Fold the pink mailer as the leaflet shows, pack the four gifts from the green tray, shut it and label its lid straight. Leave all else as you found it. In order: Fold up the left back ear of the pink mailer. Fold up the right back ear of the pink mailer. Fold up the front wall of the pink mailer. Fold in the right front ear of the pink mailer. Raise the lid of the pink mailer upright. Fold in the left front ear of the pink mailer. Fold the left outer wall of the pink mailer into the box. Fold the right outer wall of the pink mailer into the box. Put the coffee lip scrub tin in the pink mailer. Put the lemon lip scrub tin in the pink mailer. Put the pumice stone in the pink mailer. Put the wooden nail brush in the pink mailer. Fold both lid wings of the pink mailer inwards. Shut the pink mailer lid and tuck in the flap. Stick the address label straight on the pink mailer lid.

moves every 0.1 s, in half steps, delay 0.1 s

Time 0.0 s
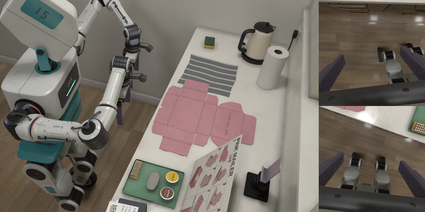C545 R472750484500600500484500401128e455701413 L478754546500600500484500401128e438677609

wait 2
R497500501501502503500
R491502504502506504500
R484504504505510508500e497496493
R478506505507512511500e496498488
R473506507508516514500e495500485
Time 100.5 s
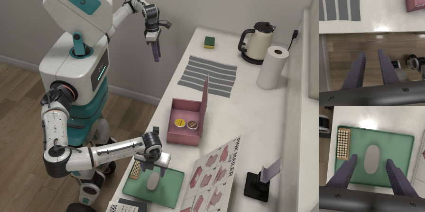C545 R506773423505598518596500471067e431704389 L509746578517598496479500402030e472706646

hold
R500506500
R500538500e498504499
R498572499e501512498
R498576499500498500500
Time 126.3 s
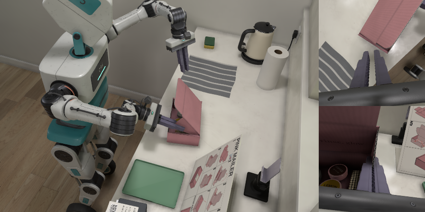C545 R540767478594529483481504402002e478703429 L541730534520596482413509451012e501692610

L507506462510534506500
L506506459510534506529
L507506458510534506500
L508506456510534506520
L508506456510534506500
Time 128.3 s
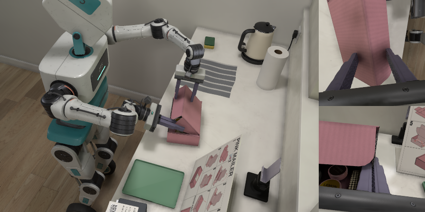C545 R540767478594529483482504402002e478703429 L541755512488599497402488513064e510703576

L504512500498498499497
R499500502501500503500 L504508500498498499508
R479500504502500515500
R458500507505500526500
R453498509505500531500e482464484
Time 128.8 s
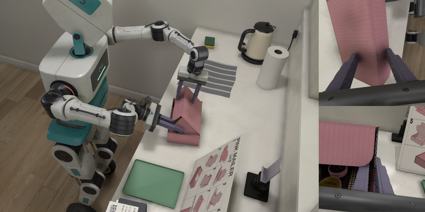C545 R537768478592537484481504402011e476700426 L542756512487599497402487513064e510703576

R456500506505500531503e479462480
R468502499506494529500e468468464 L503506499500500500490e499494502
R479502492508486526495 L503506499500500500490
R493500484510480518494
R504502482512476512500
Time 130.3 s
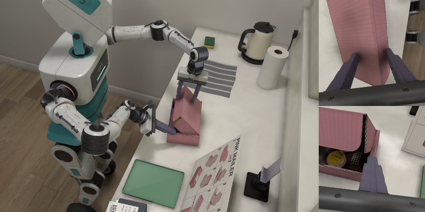C545 R529772475578562507500511401000e458698405 L542756512487599497402488513064e510702576

L502510501498500487497
L497518501497500477500
L495520501495500474500
L496522500495500474495
L495528501495500469500
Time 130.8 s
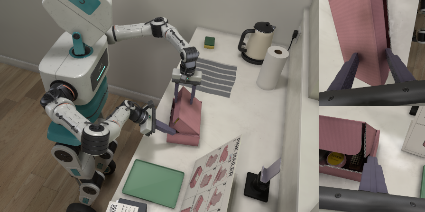C545 R529772475578562507500511401000e458698405 L540760512506600494401507513058e510702585

L492532502495500466496
L495532501495500469500
L495528501497500475500
L497524501498500480500
L497522501498500485500e498500511
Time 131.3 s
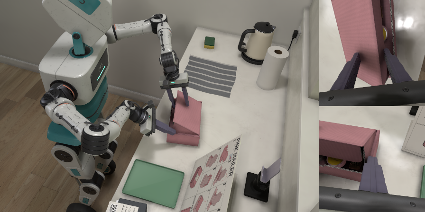C545 R529772475578562507500511401000e458698405 L538766512533594491407534512055e509703593

L496520502498500487500
L495518501500500493515
L489512503503500507500
L482506503508498521528
L479502504511498528500
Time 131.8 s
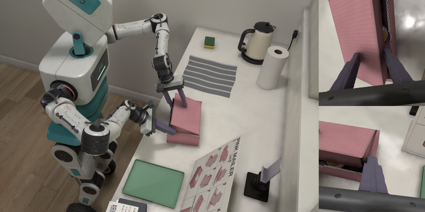C545 R529772475578562507500511401000e458698405 L535769513534594492407535512062e509703593

L483500501510498525500
L493498500505498515500
hold
L500500500
hold
hold
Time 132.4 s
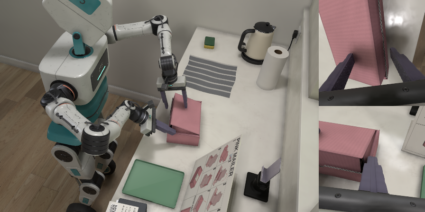C545 R529772475578562507500511401000e458698405 L533769513523597497404523513083e510703590

L496518502502500513500
L492536502503500523500
L495544501504500521500
L499538502
L500524500
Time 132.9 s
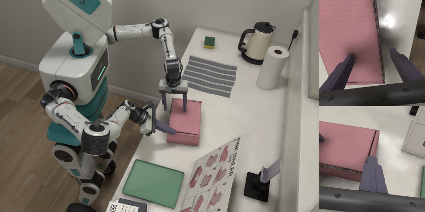C545 R529772475578562507500511401000e458698405 L531775513511599499401511513083e510708588

hold
hold
R502480492501500514500e481460500 L502470501501500503497e498480496
R501450482503500525500e458428496 L508432498501500505492e492462493
R491440469510504525500e437438480 L530422490
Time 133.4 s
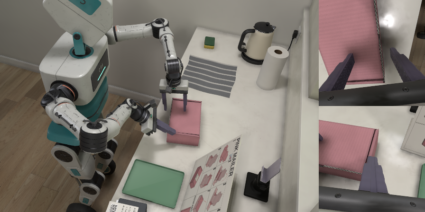C545 R529767473572569507499512401000e454690404 L533769513511599499401511513076e510704588

R474458454517506527507 L547438484501500505492
R460482438524510522500 L559450480500500507500
R445498432528514515508e392554427 L565454478501500505492
R436504428530516511500e380578432 L566456479501500505500
R435504426530516511509e372582448 L561458481501500503492
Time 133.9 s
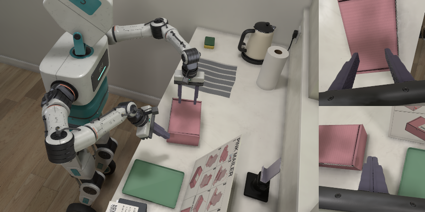C545 R517762457561577518486533407006e427696389 L548754508504600500401504513060e509699573

R438504425530516511500e371586466 L538474488500498500500
R437506427530516511503 L514492497501498498492
R434506427532516510500
R434506425531516507500 L502502501500500500492
R431506425531516503500 L500500500
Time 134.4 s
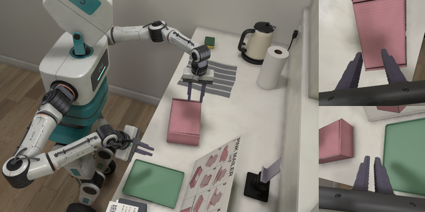C545 R499762436558574533469558424011e391722387 L553751507503600500401503512036e508698567

R428508426531516500505e385598554 L500500500500500500492
R426510425528516496500e400592568
R427510428526516495500e413580574 L500500500499500497492
R427510428527516493500e428566576 L500502500
R427510428527516491504e442554572 L502500501500500500492
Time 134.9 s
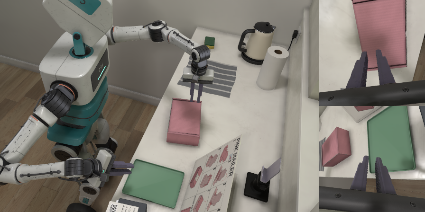C545 R480764417568560543464578449016e364745405 L553751507504600500401504513020e508697568

R425510427527516491500e455544566
R425512427527516493500e468534556 L500500500500500500495
R428512426527516493500e481526542
R435512423529516492506 L500502500500500500497
R452518417531514495500
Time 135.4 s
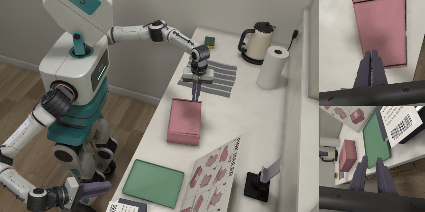C545 R460766397579541545467591477026e356755420 L553751507504600500401504513000e508698567

R470522414533514499500
R485526413532514501500
R492526418529514502500e536502463
R496516449520508503500
R500506484506504501503
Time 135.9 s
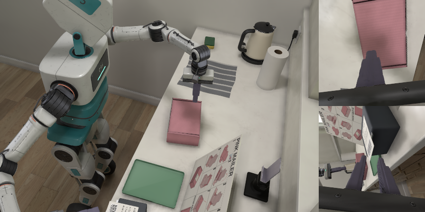C545 R455772376585527546467594507026e363755412 L553751507504600500401504513000e508698567

hold
R500500500
hold
hold
hold
R513502506
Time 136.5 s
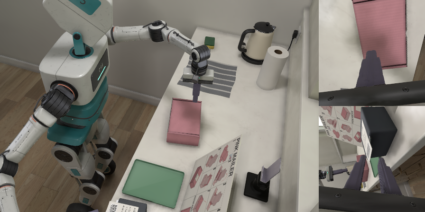C545 R456772376585527545466594507029e363755412 L553751507504600500401504513000e508698567

R527502514
R533500515
R531500514
R529502513
R528502512
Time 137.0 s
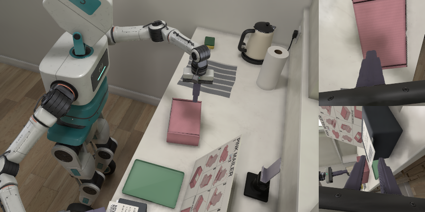C545 R463772380585527545466594506029e364756412 L553751507504600500401504513000e508698567

R516500508
R505500503
hold
R500500500502500501471
R500500500
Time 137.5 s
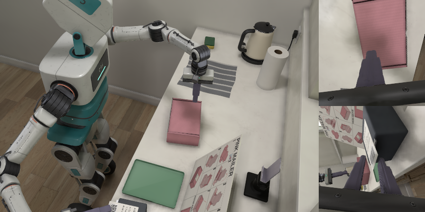C545 R466772381585527545466594507029e365756412 L553751507504600500401504513000e508698567

hold
hold
hold
hold
hold
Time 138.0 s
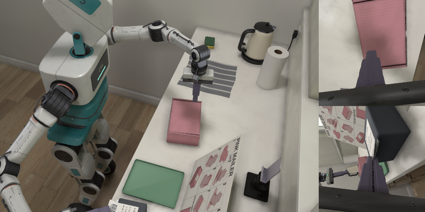C545 R466771381585526545467594507000e365756412 L553751507504600500401504513000e508698567

R497510501501500503500
hold
hold
R490484497
R484456495
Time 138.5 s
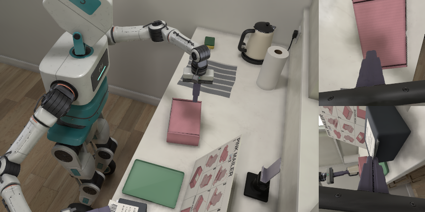C545 R466770381585526545467594507000e365756412 L553751507504600500401504513000e508698567

R483424497
R497412512501500503500
R525436543501498505500e492486498
R547470573500498507500e495498504
R556490585502498508500e492498505
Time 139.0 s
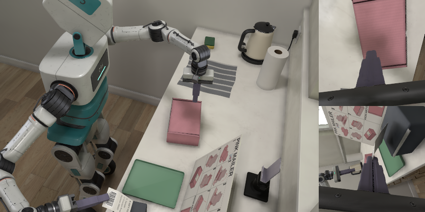C545 R469753389584531546463593507000e362751411 L553751507504600500401504513000e508698567

R556496588502498508500e497492498
R557498586502498508500e501488491
R557498586502498508500e508484484
R558498589502498508500e513478475
R558496589502498508500e520470468
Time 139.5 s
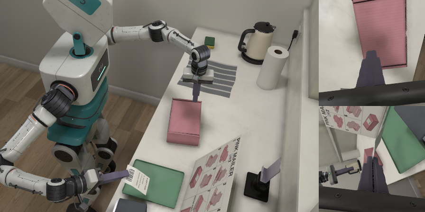C545 R485752413580537547455589507000e363747407 L553751507504600500401504513000e508698567

R557498586502498508500e528464461
R557498586502500508500e540456454
R557498586502500508500e553444448
R557498586502498508500e568440445
R557498586500498507500
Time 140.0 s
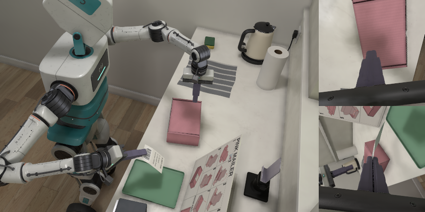C545 R500752437576543549447584508000e375733394 L553751507504600500401504513000e508698567

R557500586
R556504585
R552506583499500497500
R545506576500498493500
R538508568499498490500e587472492 Le500500500
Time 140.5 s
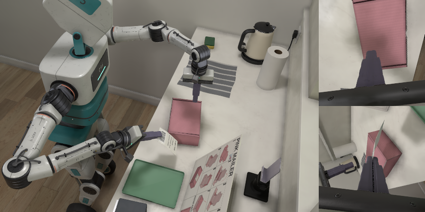C545 R514753460575543550447585507000e401716385 L553751507504600500401504513000e508698567

R534508563498498492500e585492498
R537510569499498490500e590514503 Le500502500
R543510575498500487500e597536510 Le500498500
R546510582499500486500e602556520
R549510586500500484500e600580532
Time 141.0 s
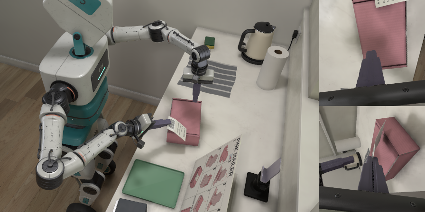C545 R525756481578536551456590505000e427721387 L553751507504600500401504513000e508697567

R549510588500500484500e592596544
R549512588499500486500e584604558
R538510565497500489500e557578549
R518506528499500495500e522538525
hold
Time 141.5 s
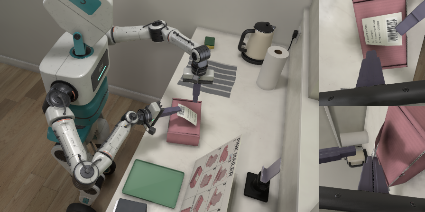C545 R535758500581527551466594505000e445742398 L553751507504600500401504513000e508697567

R499500497
hold
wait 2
R501502498
hold
hold
